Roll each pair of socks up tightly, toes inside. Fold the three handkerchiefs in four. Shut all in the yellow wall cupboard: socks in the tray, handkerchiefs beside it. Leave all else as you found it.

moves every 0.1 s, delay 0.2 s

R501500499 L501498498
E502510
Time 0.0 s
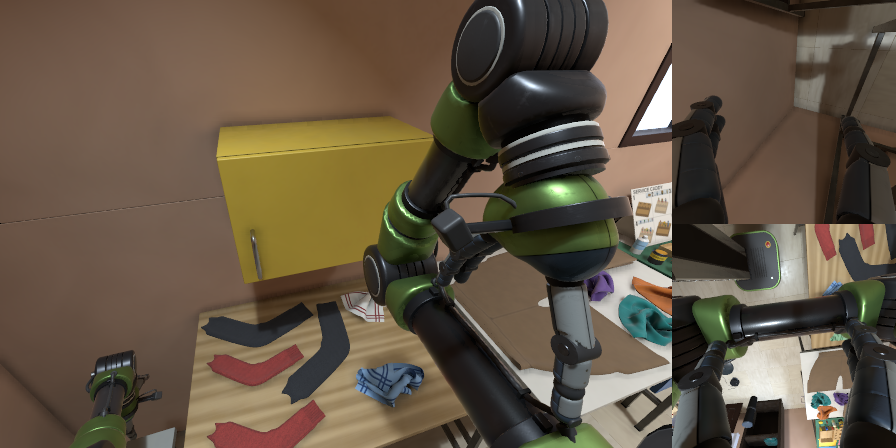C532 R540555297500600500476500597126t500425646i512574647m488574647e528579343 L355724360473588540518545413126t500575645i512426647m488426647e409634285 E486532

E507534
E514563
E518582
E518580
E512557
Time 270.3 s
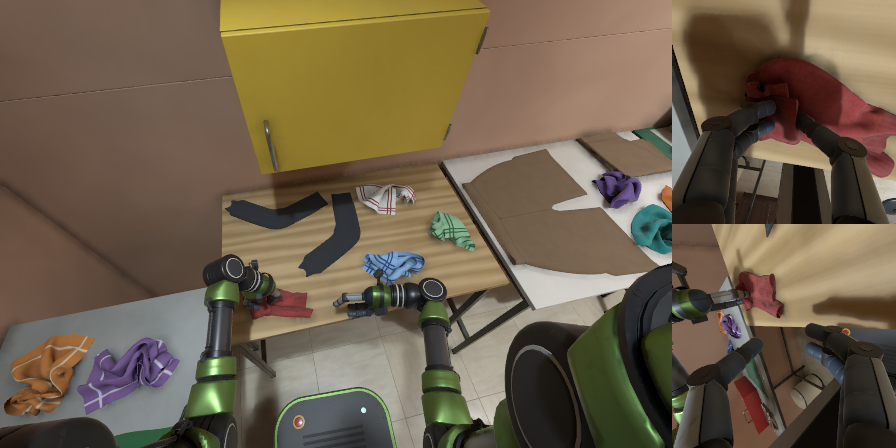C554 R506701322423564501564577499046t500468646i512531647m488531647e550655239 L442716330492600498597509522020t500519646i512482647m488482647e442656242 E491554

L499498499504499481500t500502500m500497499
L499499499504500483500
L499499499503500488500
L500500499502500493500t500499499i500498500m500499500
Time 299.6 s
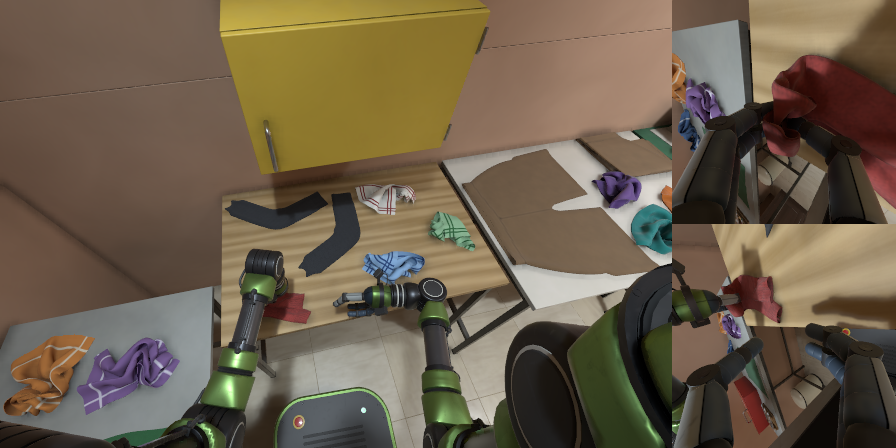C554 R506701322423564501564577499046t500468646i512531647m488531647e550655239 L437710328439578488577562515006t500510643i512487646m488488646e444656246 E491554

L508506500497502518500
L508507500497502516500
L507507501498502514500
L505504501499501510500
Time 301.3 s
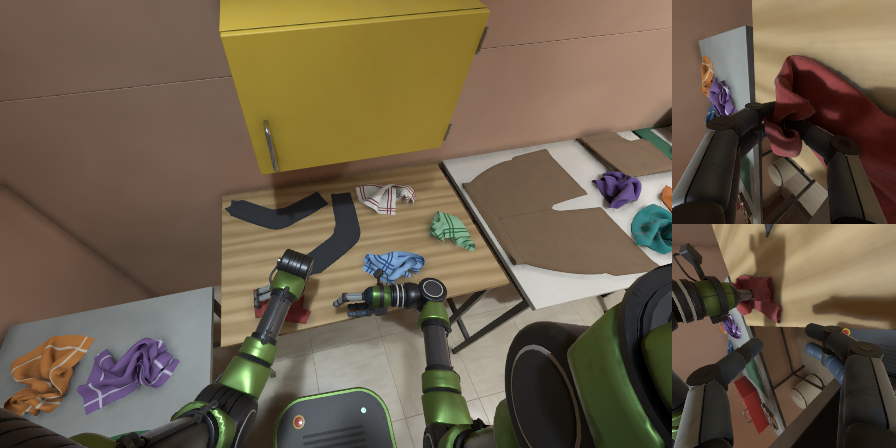C554 R506701322423564501564577499046t500468646i512531647m488531647e550655239 L443714329427567486566574513002t500507642i512488645m488488646e448655252 E491554

L503500500503500483500t500512503i500494501m500494501
L503500500504500481500t500512503i500493501m500492501
L503500500504500480500t500510502i500494500
L502500499504500479500t500504500i500496500
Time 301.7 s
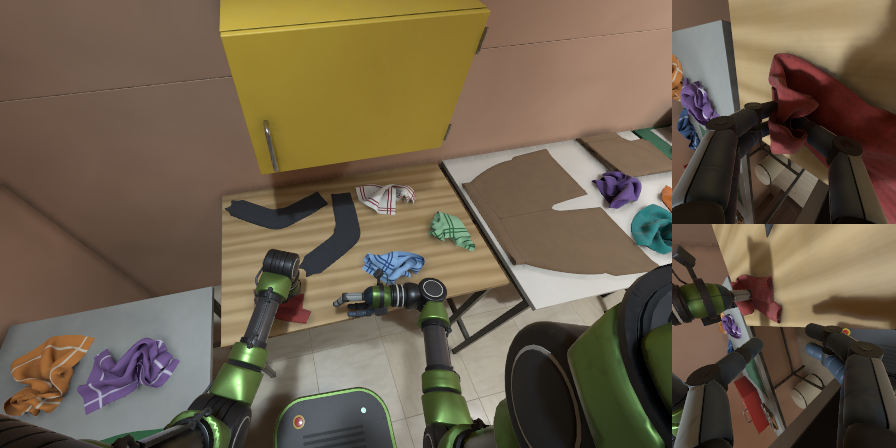C554 R506701322423564501564577499046t500468646i512531647m488531647e550655239 L445714329441580488578560515011t500514644i512486646m488486646e446655249 E491554

L502500499504500478500t500502500i500497500m500497500
L502500499504500478500
L502500500505500478500t500502500i500496500m500497500
L502499500505500479500t500502500i500497500
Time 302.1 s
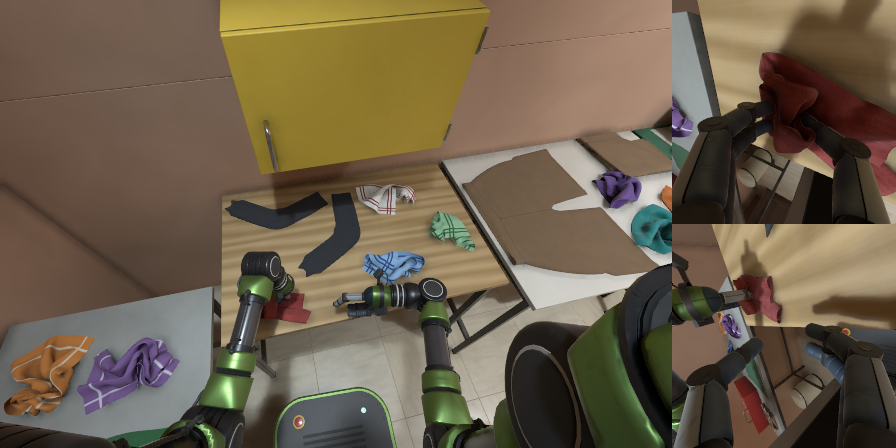C554 R506701322423564501564577499046t500468646i512531647m488531647e550655239 L446715330461592492590539517025t500522646i512480647m488480647e444656245 E491554

L501498500504500480500t500503500i500497500m500497500
L501497499504500480500t500503500i500497500m500497500
L501497499504500480500t500503500i500497500m500497500
L501497499504500480500t500504500i500496500m500496500
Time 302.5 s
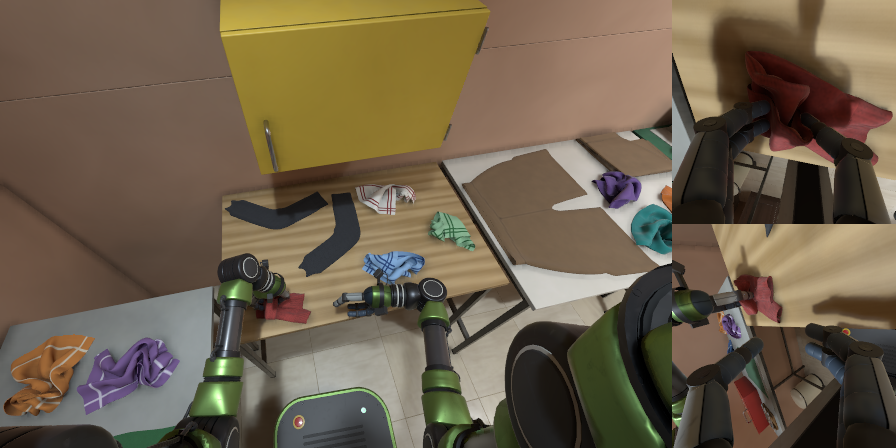C554 R506701322423564501564577499046t500468646i512531647m488531647e550655239 L448715330485599497597515519031t500524646i512477647m488477647e442656242 E491554

L501497500504500481500
L501497500503500485500t500504500i500496500m500495500
L502498500502500489500
hold
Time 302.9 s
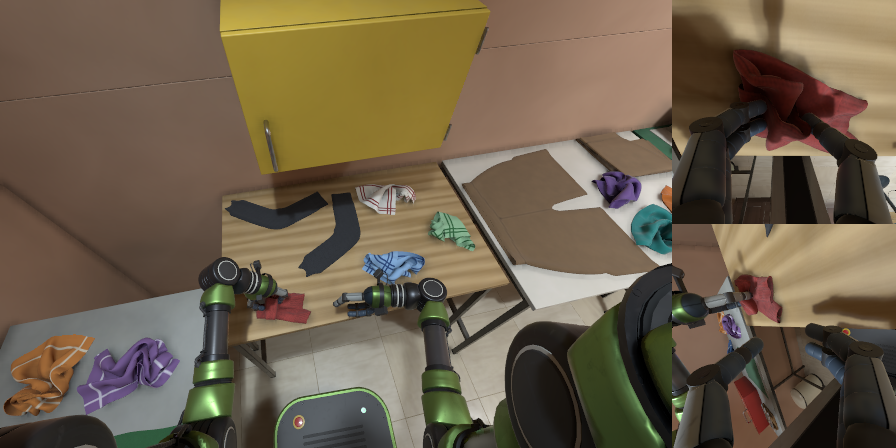C554 R506701322423564501564577499046t500468646i512531647m488531647e550655239 L448714330508600502598492519039t500529646i512473647m488473647e442656241 E491554

hold
hold
hold
L500496501499501505500
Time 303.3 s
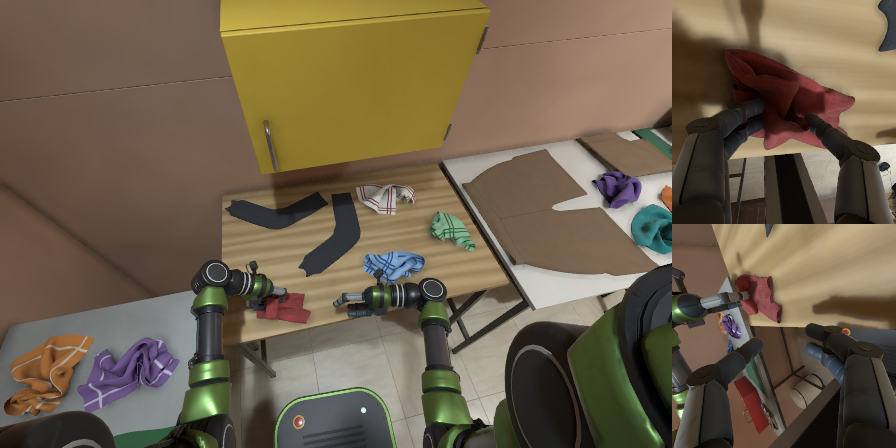C554 R506701322423564501564577499046t500468646i512531647m488531647e550655239 L449714330517598504597482519045t500531646i512470647m488469647e442656241 E491554

L500492503498502509500t500502500i500498500m500499500
L500489504498502513500
L499489505498502514500t500503500i500497500m500497500
L498493504498502511500t500503500i500496500m500497500
L497496504t500503500m500497500
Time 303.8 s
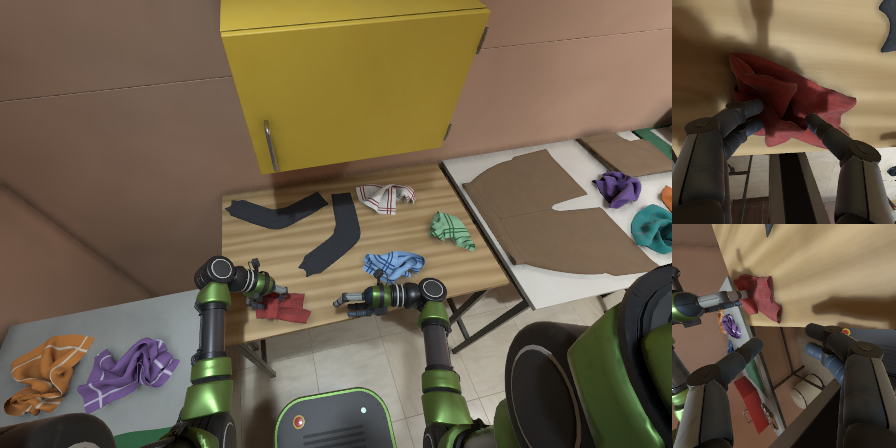C554 R506701322423564501564577499046t500468646i512531647m488531647e550655239 L449712331509600502598490517047t500532646i512469647m488469647e442656242 E491554

L495499503t500505500i500495500m500495500
L495500503500500501500t500503500i500497500m500497500
L495501503500500501500t500506500i500494500m500494500
L495501503t500503500i500497500m500496500
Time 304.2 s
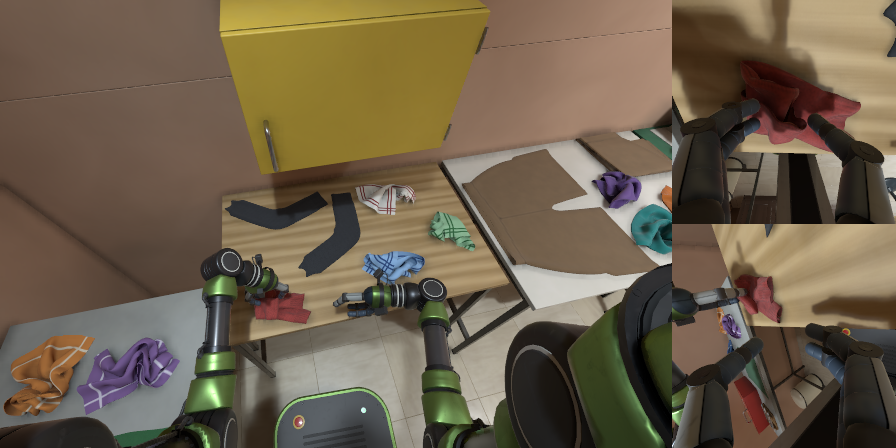C554 R506701322423564501564577499046t500468646i512531647m488531647e550655239 L448710333500600500599500516054t500536646i512465647m488465647e441656244 E491554

L495501503500500501500t500506500i500494500m500493500
L495501503t500504500i500496500m500496500
L495504502501500499500t500506500i500494500m500495500
L495507501501500496500
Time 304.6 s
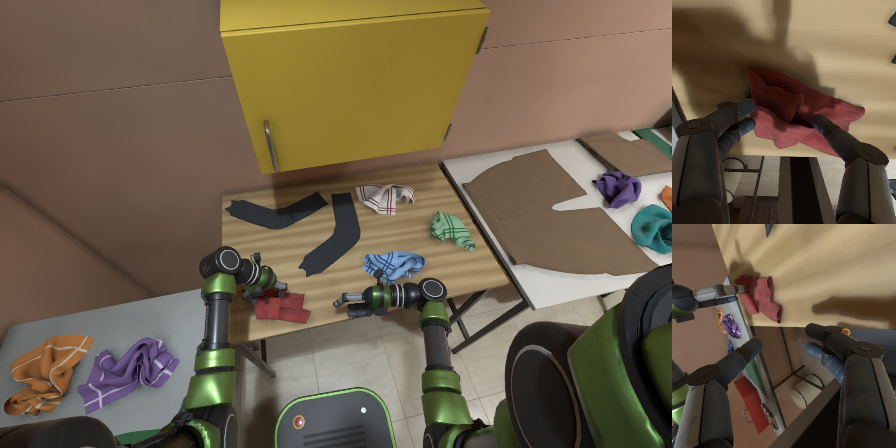C554 R506701322423564501564577499046t500468646i512531647m488531647e550655239 L446711334499600500599501516064t500541646i512460647m488460647e441656246 E491554

L494510499501500494500t500504500i500495500m500495500
L495511499501500493500i500497500
L496510499501500494500
L498508499501500495500i500500499m500500499
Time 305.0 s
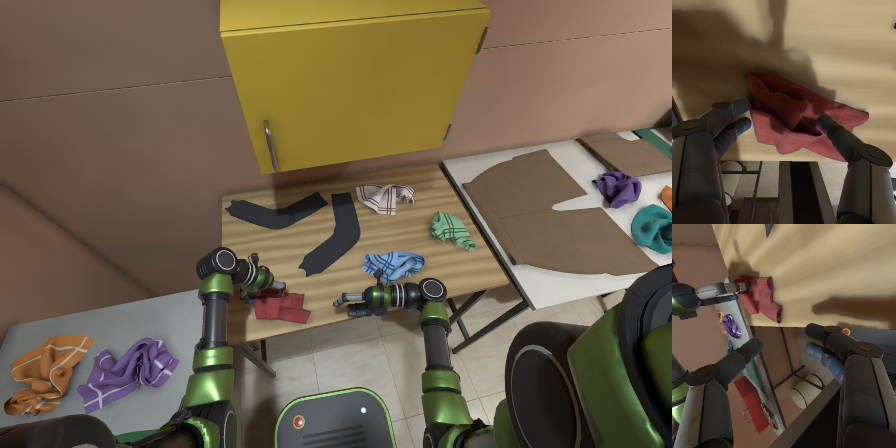C554 R506701322423564501564577499046t500468646i512531647m488531647e550655239 L444713335502600500599498516075t500547646i512455647m488455647e441656246 E491554

L499507499501500496500t500495500i500504500m500504500
L499506499501500496500t500498500i500503500m500502500
L499504499t500495500i500505500m500504500
L498502499501500497500t500486498i500512499m500511499
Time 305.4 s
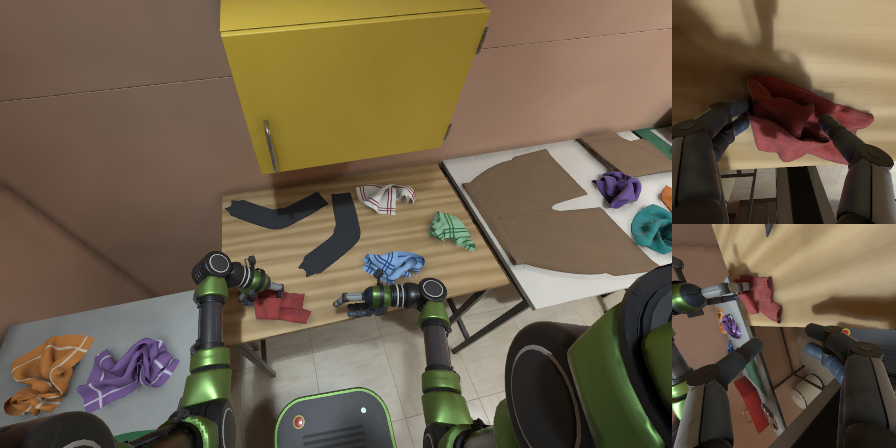C554 R506701322423564501564577499046t500468646i512531647m488531647e550655239 L443716335508600501598491515076t500547646i512454646m488454647e440655247 E491554

Lt500498500i500501500m500501500
L497500498500500498500t500489498i500510499m500510499
L497500498500500498500t500489498i500510499m500510499
L497499499500500498500i500511499m500511499
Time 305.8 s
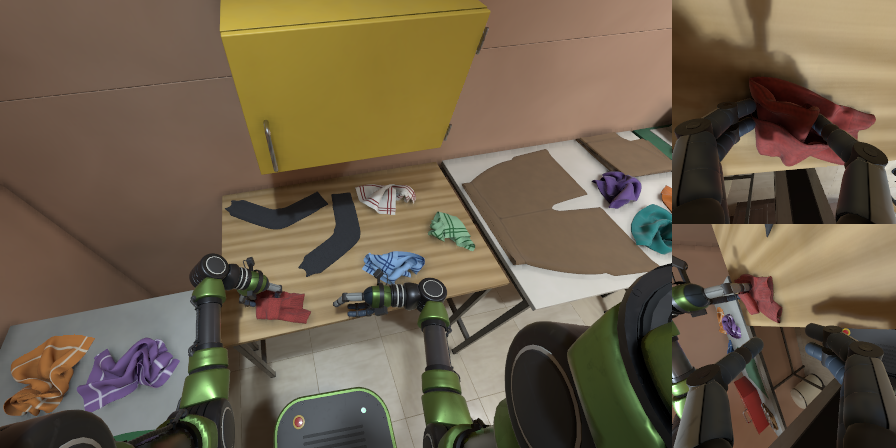C554 R506701322423564501564577499046t500468646i512531647m488531647e550655239 L443717335512599502598488515059t500537645i512462646m488461647e440655247 E491554

L497499499500500497500t500488498i500511499m500511499
L497499499t500493499
L497500498501500498500t500498501i500503500m500503500
L497500498501500498500t500505502i500497501m500498501
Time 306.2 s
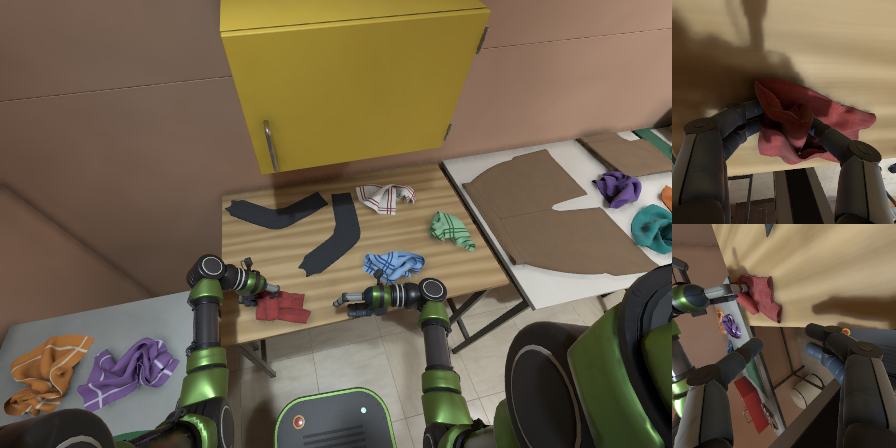C554 R506701322423564501564577499046t500468646i512531647m488531647e550655239 L442717334514599502598485515037t500526643i512472645m488471646e439655247 E491554

L497500498501500498500t500508502i500494501m500495501
L497499499500500497500t500505502i500497501m500498501
Lt500502501
L497500499500500498500t500497500i500503500m500504500
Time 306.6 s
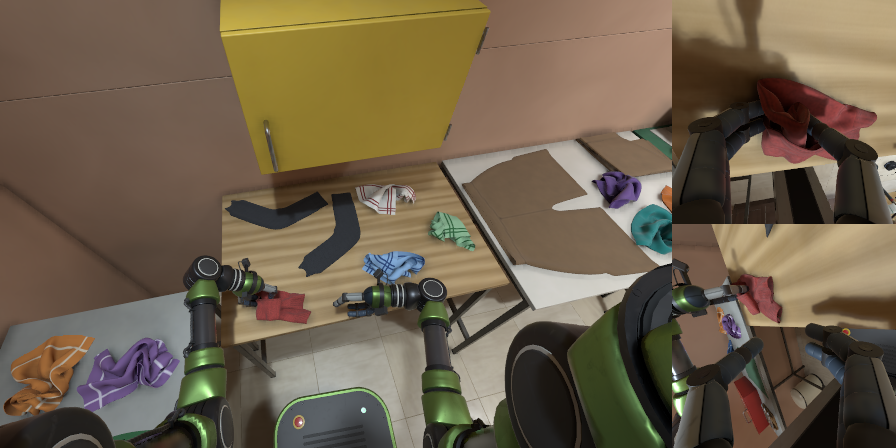C554 R506701322423564501564577499046t500468646i512531647m488531647e550655239 L441717334517599503597483515037t500527644i512473646m488473646e439655247 E491554

L497500499501500498500t500490498i500507499m500508499
L497499499501500497500t500479493i500516496m500516496
L498499499t500470487i500524492m500524492
L497499499500500498500t500474488i500522492m500522492
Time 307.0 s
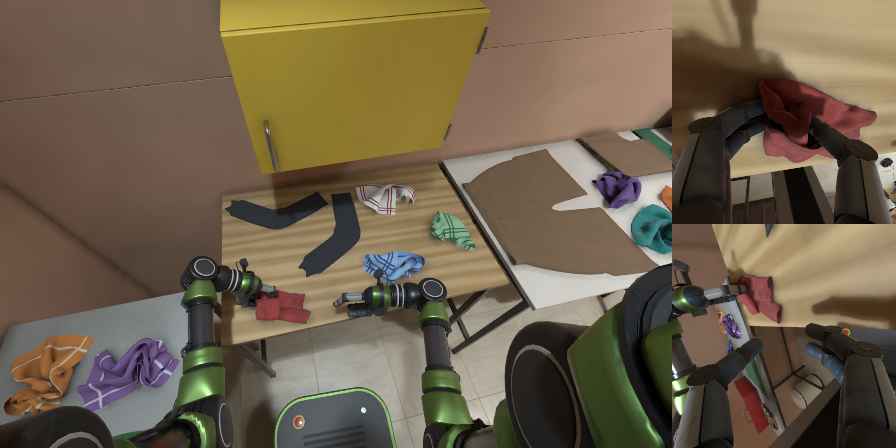C554 R506701322423564501564577499046t500468646i512531647m488531647e550655239 L440717334519598503597480515034t500526645i512474646m488475646e439655248 E491554

L497500498500500498500t500486495i500514496m500514496
L497500499500500498500t500494499i500507499m500509498
Lt500499502i500503501m500505500
L499499499t500501502i500501501m500503500
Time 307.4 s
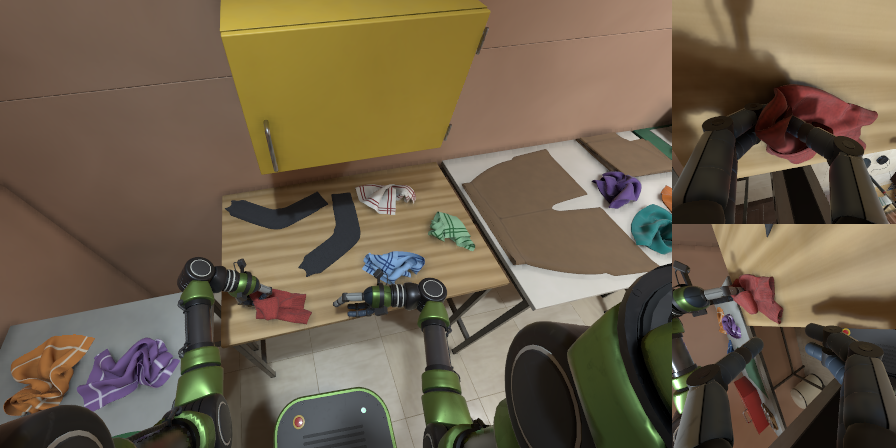C554 R506701322423564501564577499046t500468646i512531647m488531647e550655239 L439717334522597504596478515001t500506638i512490642m488488643e438655248 E491554

L500499499t500502503i500500501m500502500
Lt500503502i500499501m500501500
Lt500503502
Li500499501m500500501
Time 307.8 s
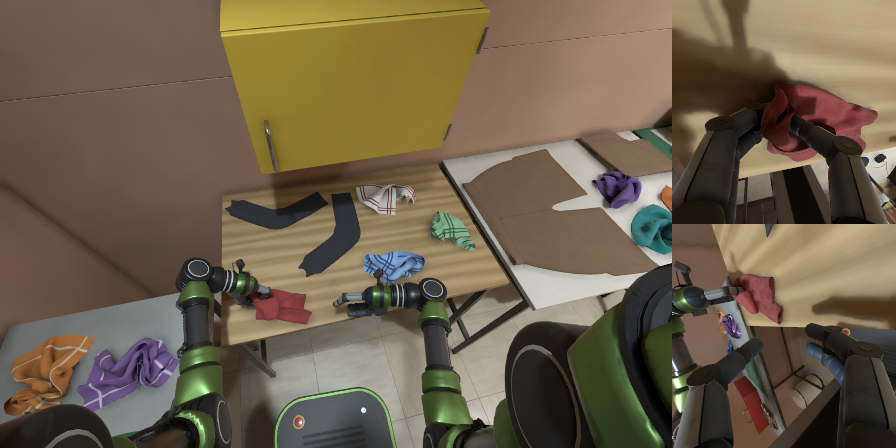C554 R506701322423564501564577499046t500468646i512531647m488531647e550655239 L439717334523597504596476515004t500509642i512489645m488487645e438655249 E491554

Lt500502502i500499501
Lt500502501i500499501m500499501
hold
Lm500501500
Lm500501500
L500499499t500501500i500499500m500499500
Lt500503501i500497500m500497500
Lt500505501i500496500m500496500
hold
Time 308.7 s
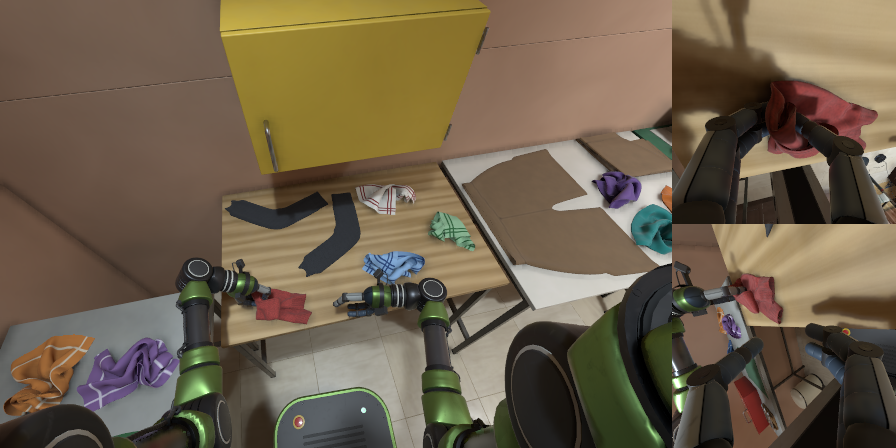C554 R506701322423564501564577499046t500468646i512531647m488531647e550655239 L439717334523597504596476515011t500514645i512486646m488486646e438655249 E491554

Lm500498500
Lt500503500i500497500m500496500
Li500497500m500497500
L501498499t500502500
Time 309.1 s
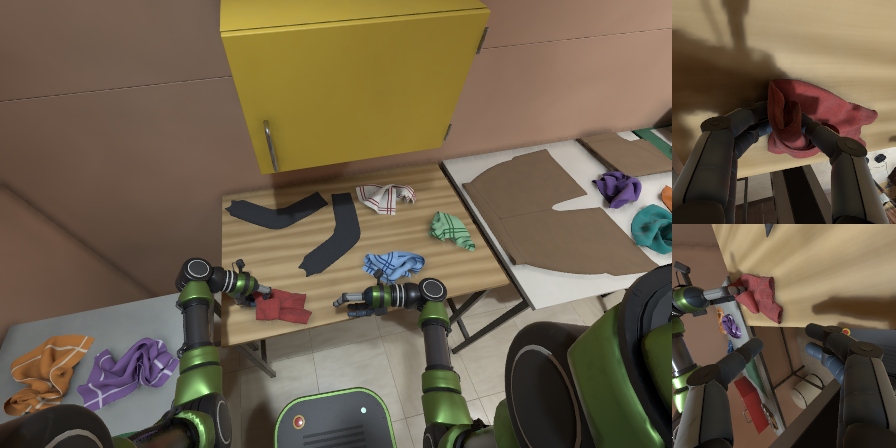C554 R506701322423564501564577499046t500468646i512531647m488531647e550655239 L439717334523597504596476515019t500519646i512483646m488483647e438655249 E491554

hold
Lt500503500i500497500m500497500
L500499499
hold
